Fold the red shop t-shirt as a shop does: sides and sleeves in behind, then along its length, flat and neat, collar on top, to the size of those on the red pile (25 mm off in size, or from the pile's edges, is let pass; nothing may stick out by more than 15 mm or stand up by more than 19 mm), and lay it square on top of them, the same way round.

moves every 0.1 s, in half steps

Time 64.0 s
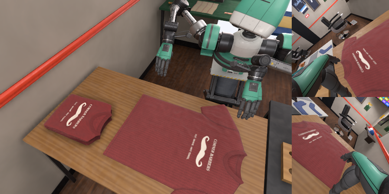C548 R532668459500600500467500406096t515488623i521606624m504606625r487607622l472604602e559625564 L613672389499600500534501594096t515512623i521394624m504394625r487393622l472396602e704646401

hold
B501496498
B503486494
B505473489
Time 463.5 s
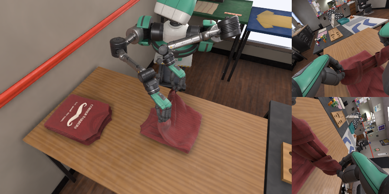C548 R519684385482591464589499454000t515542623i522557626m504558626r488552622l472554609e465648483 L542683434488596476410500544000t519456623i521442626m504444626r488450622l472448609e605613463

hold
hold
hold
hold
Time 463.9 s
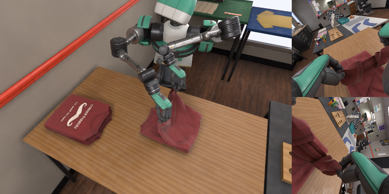C548 R519684385482592464589499454000t515542623i521558626m504558626r488552622l472554609e464648483 L543683433488596476410500544000t519456623i521442626m504444626r488450622l472448609e605613463

hold
hold
hold
hold
R508494497 L508494497
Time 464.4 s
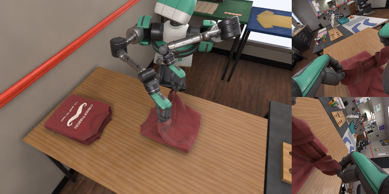C548 R519684385482592464589499454000t515542623i521558626m504558626r488552622l472554609e464648483 L543683433488596476410500544000t519456623i521442626m504444626r488450622l472448609e605613463

R514490496 L513490494
R521486491 L521486491
R524484489 L524486489
R526480488 L526482488
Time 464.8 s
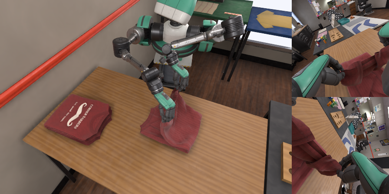C548 R524681383482592464589499454000t515542623i521558626m504558626r488552622l472554609e468647481 L547681431488596476410500544000t519456623i521442626m504444626r488450622l472448609e609613464

R527480487 L526482488
R527480487 L527480487
R530480487 L529480486
R532478486497500499500 L532478486
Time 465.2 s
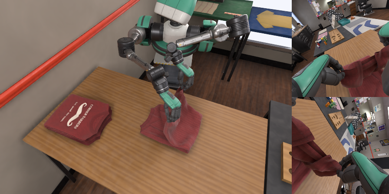C548 R530677380482592464589499454000t515542623i521558626m504558626r488552622l472554609e476645479 L553677428488596476410500544000t519456623i521442626m504444626r488450622l472448609e615612465

R532478486 L532478486
R530480487 L529480486
R527480487 L527482487501498497500
R526482488 L526482488e519494511
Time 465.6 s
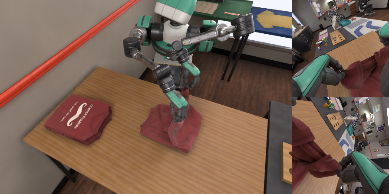C548 R536673377482591463589499454000t515542623i521558626m504558626r488552622l472554609e484644477 L559673426489596476410500543000t519456623i521442626m504444626r488450622l472448609e621612466

R524482489 L524484489e519494511
R521484491 L521486491
R516486492 L517488493
R509494496 L509492496
